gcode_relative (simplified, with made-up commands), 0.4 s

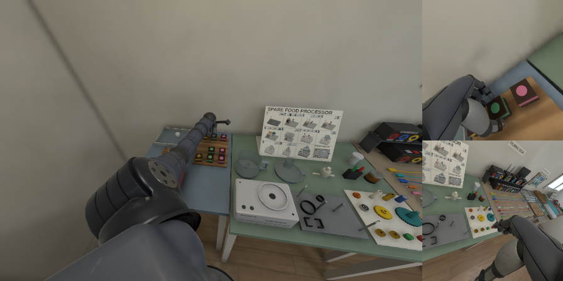R 542 -155 352, 0 0 -100, 100 0 0, 96, tips 15 -12 123, 21 106 124, 4 106 125, -13 107 122, -28 104 102. L 558 669 46, 0 0 -100, -69 -73 0, 28, tips 15 -17 125, 15 -76 126, 7 -43 74, -10 -40 66, -21 -39 59. Base. Head 54 41. Camera 100 68 660, 44 61 -66, 81 -59 0

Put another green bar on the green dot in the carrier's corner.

T2 G91 G1 X-0.2 Y0.0 Z-3.4 A0.0 B0.0 C0.0 S26.2
T2 M100 (thumb) 0.0 -3.1 0.0
T2 M100 (index) 0.0 3.1 0.0
